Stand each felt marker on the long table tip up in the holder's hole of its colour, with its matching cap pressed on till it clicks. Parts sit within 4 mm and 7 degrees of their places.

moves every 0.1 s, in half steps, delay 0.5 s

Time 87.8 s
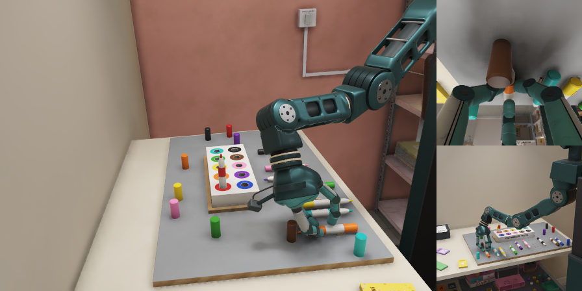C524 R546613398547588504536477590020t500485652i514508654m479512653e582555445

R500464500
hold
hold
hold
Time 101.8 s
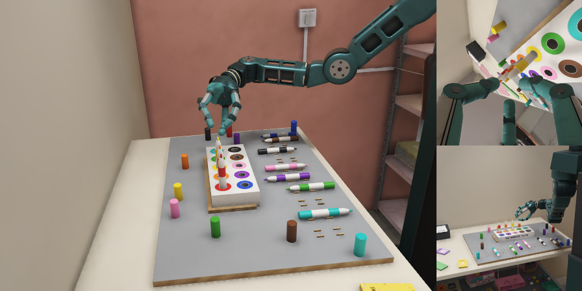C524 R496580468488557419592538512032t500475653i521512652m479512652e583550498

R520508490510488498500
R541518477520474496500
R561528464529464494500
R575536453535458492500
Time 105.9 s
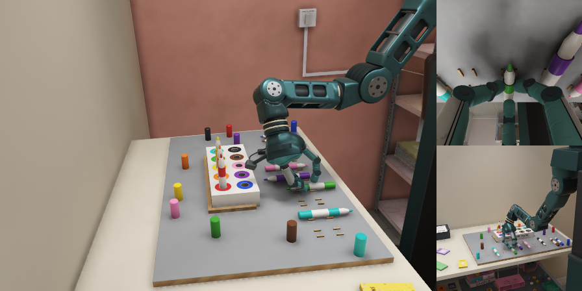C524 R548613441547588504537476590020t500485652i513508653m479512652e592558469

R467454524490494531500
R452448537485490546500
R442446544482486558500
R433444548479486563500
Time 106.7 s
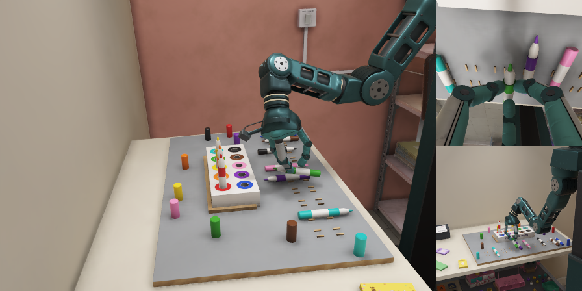C524 R537600448515599496534498594020t500485652i513508653m479512652e597562475

R426474549486492568500
R429486544487496567500
R436498538488498563500
R448512531493500552500
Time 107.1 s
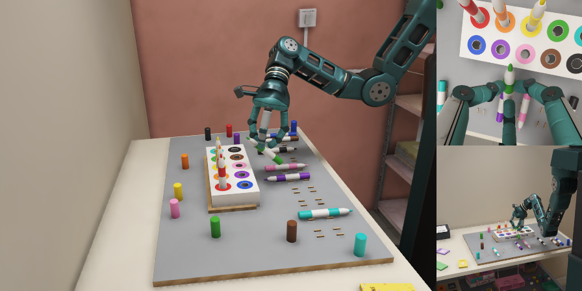C524 R519588459466592481519526595020t500485652i513508653m479512652e602566483

R460516523495502540500
R477510511498502523500
hold
R500500500
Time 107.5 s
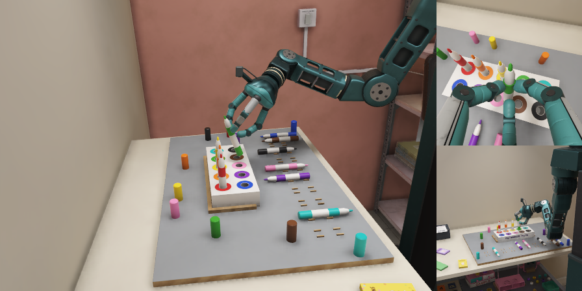C524 R503584469428563471498540591020t500485652i513508653m479512652e607567488

hold
hold
R501506498
R501512498502500501500
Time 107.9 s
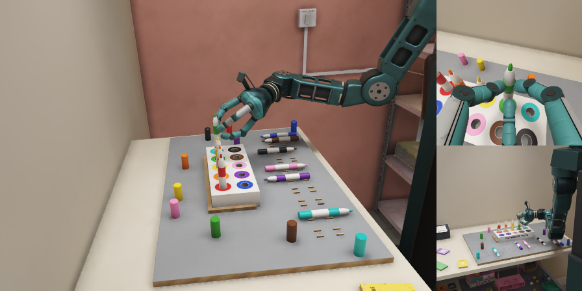C524 R497586472417547471492541591020t500485652i513508653m479512652e607567489

R501514498
R501514498
R500514500
R500514500
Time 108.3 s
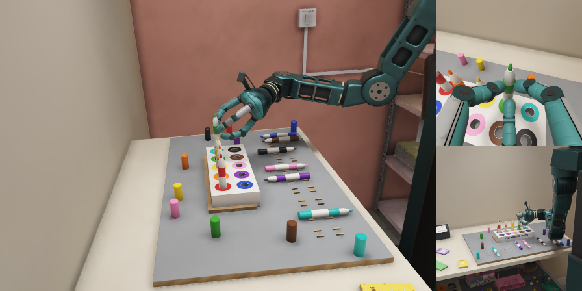C524 R497586472417547471492541591020t500485652i513508653m479512652e607567489

hold
R500502500
hold
hold
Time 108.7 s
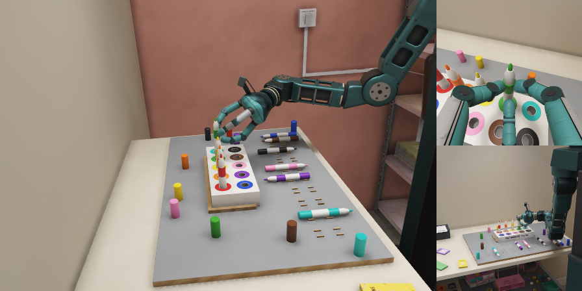C524 R497589472417547471491540591020t500485652i513508653m479512652e607568489

R500516500t500501500i499500499
R500530500t500500499i499500500
R500532500t500499500i501500500m499501500
R502526501t500499500m498501500
R502516501t500498500i501501499m497502500
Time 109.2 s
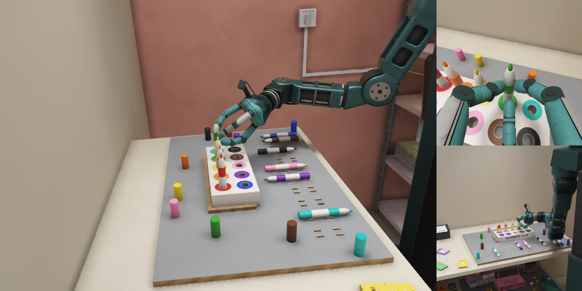C524 R497591472417547471491540591020t500485652i513508653m479512652e607567489

R504506502t500497500i502501499m497502500
R508498502t500493500i508504499m496502500
R514496504t500494500i506504499m498501500
R523490508i504502500m501500500
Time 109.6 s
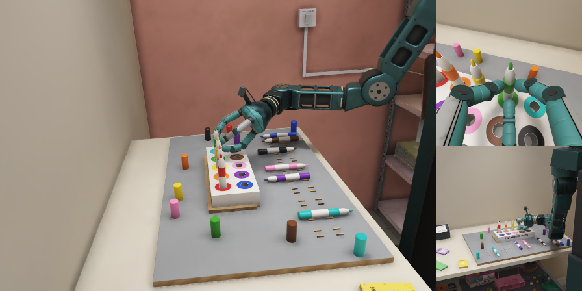C524 R497597472417547471491540591023t500483653i515509654m478513652e607567489

R532484511503498499500m503499500
R550490506513492495500m504498500
R566498500526486492500
R578508494538480489500
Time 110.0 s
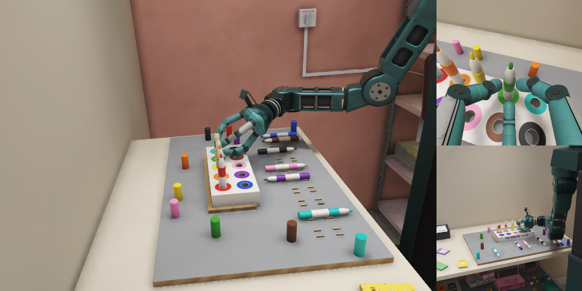C524 R499597473417547471491540591034t500477653i520512653m475515652e608568489

R586514491546476486500
R591518490550472483500
R592522488552472483500
R588522486552472483500
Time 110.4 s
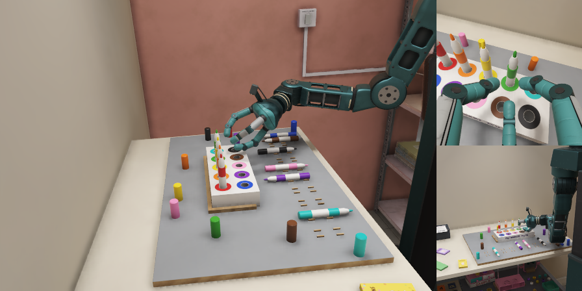C524 R509595474420553472487531594033t500476653i521512653m478513652e617571487

R582522485550474483500
R569520488542478486500
R555516490532482488500
R529508494519490493500
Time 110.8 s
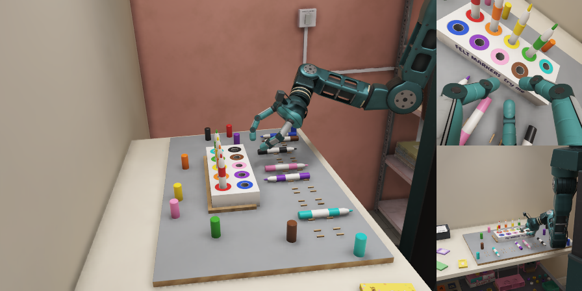C524 R529600472432570480470498596033t500476653i521512653m478512652e626573484

R508502497506496496500
R500500500
hold
R498502499
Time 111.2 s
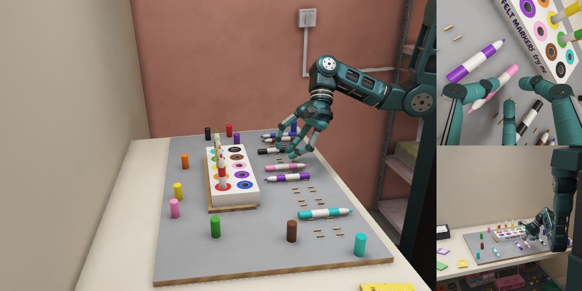C524 R545604470442581494454473584033t500476653i521512653m478512652e633574481

R498514499
R497524501
R499530502
R500532500
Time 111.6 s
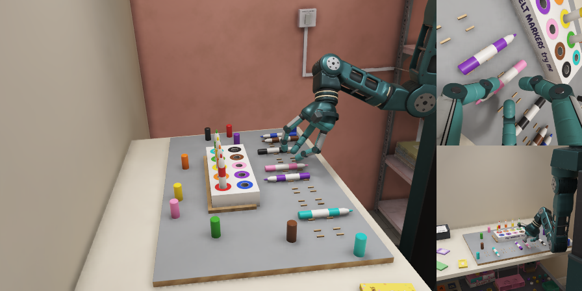C524 R546604470443582495452471583033t500476653i521512653m478512652e633574481

R500526500
R500516500
R500508500
hold
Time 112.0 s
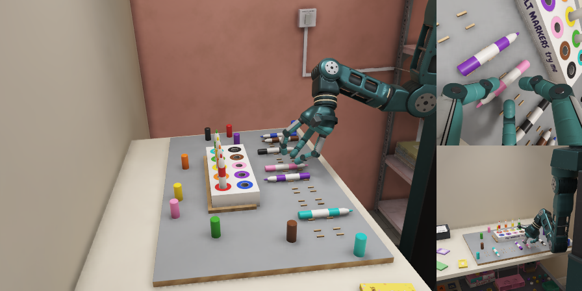C524 R546609470443582495452471583033t500476653i521512653m478512652e633574481

hold
Rt500510500m507496501
hold
Rt500509500m508495500
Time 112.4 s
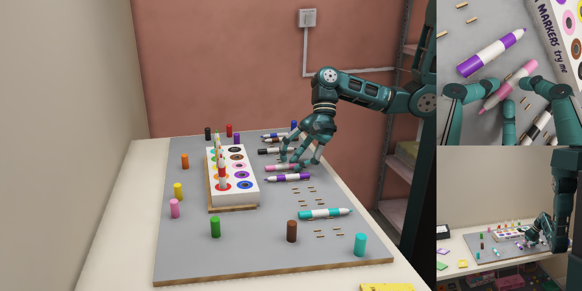C524 R546613470443582495452471583033t500476653i521512653m478512652e634574481

hold
Rt500504500m508496498
Rt500505498m511494496
Rt500507498m512493495
Rt500508496m514492493
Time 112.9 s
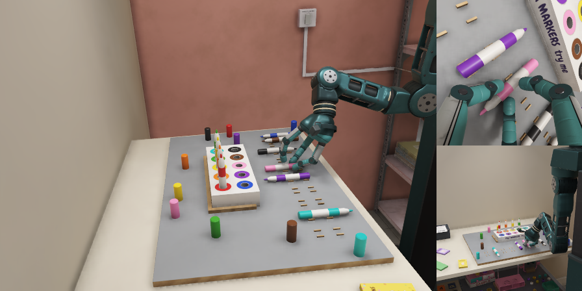C524 R546613470443582495452471583023t500484653i521512653m484509654e634574481

R500502500t500509495m514492492
Rt500510493
hold
hold
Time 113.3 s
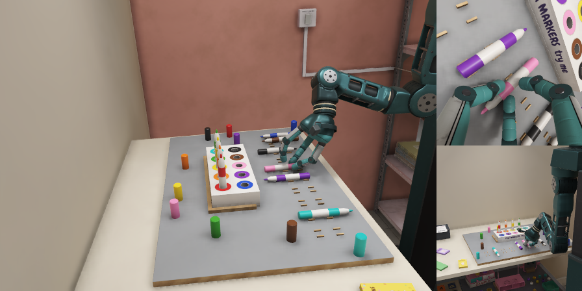C524 R546613470443582495452471583021t500485654i521512653m486508654e634574481

R500486500
R500474500500498500500
R496474498509488504500
R493480497523474508500
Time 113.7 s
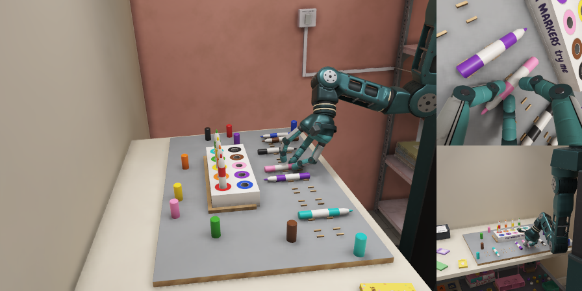C524 R546613470443582495452471583020t500485652i521512653m486508654e635574481

R489484495534462512500
R485488495542452513500
R482490492546448515500
R479492488546446515500
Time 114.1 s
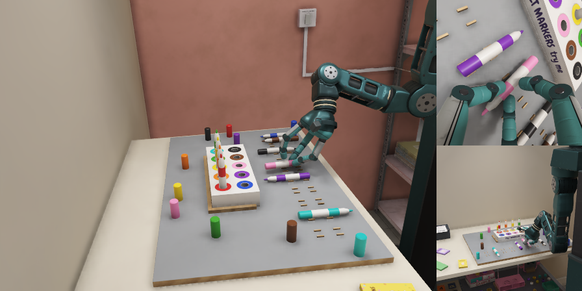C524 R546609470442582495449469580020t500485651i521512653m486508654e633574481

R477492487547448513500
R476492485550450512500
R475488482550450510500
R478486481551450508500
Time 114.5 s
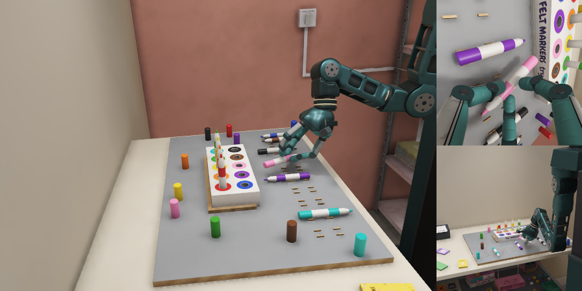C524 R542606468435576498431443546020t500485651i521512653m486508654e630574480

R481484480555452506500
R483480479557456505500
R484476482558460503500
R483470483559462501500
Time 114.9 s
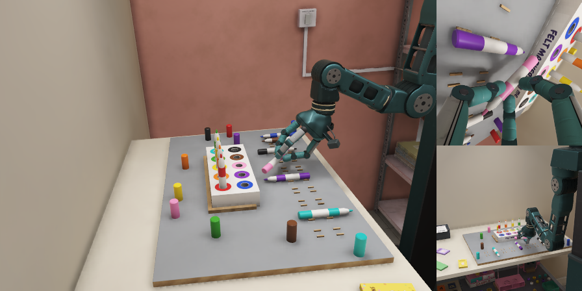C524 R537604465429571499429429493020t500485651i521512653m486508654e626573477

R479460488563462498500
R475452493563464497500
R467448496564466495500
R458448496564468495500
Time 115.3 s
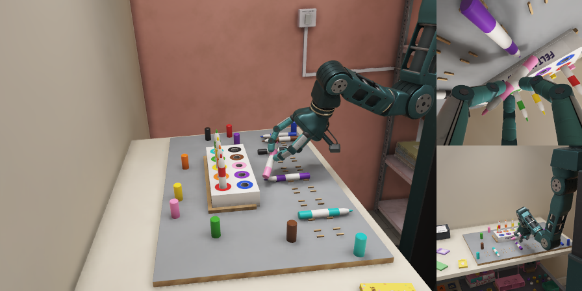C524 R533600461427568503443442442020t500485651i521512653m486508654e622572472

R448460493564470495500
R442480493564472495500
R442500493556476498500
R451512492542482500500
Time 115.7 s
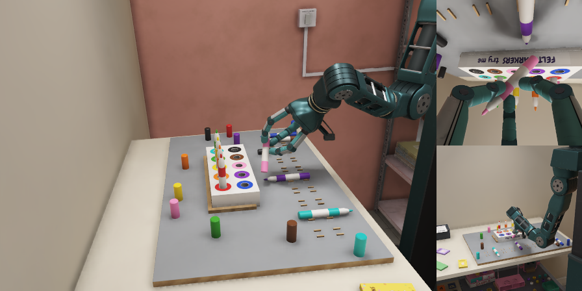C524 R527590459427566515464480409020t500485651i521512653m486508654e617570466

R471510495522492499500
R492504498506498501500
R500500500
hold
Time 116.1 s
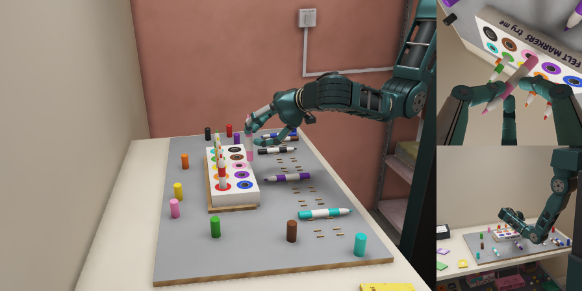C524 R515585458425559529484526405020t500485651i521512653m486508654e610566460

hold
hold
R500508500498500504500
R502514501496500505500
